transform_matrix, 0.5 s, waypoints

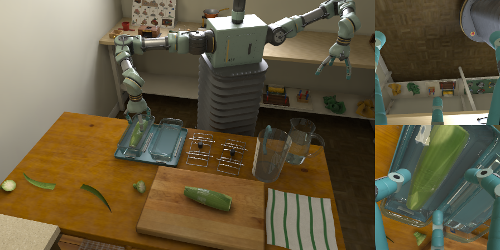R 260 -565 120, 0 0 -100, 43 90 0, 83, tips 0 -49 146, 43 25 147, -43 25 147. L 301 428 302, 0 0 -100, 0 -100 0, 142, tips 0 82 147, 71 -41 147, -71 -41 147. Base. Camera 1374 -588 1031, -74 18 -65, 24 97 0
right matrix: -0.905 0.426 -0.005 0.260 0.426 0.905 -0.001 -0.565 0.004 -0.003 -1.000 0.120; gripper: 0.083; thumb: 0.000 -0.049 0.146; index: 0.043 0.025 0.147; middle: -0.043 0.025 0.147
left matrix: 1.000 0.000 -0.002 0.301 0.000 -1.000 -0.001 0.428 -0.002 0.001 -1.000 0.302; gripper: 0.142; thumb: 0.000 0.082 0.147; index: 0.071 -0.041 0.147; middle: -0.071 -0.041 0.147
base: 0.000 0.000 0.000

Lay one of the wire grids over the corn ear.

right matrix: -0.940 0.342 -0.003 0.285 0.342 0.940 0.003 -0.514 0.004 0.002 -1.000 0.119; gripper: 0.056; thumb: 0.000 -0.034 0.146; index: 0.030 0.017 0.147; middle: -0.030 0.018 0.147
left matrix: 1.000 0.000 -0.003 0.300 0.000 -1.000 -0.001 0.428 -0.003 0.001 -1.000 0.302
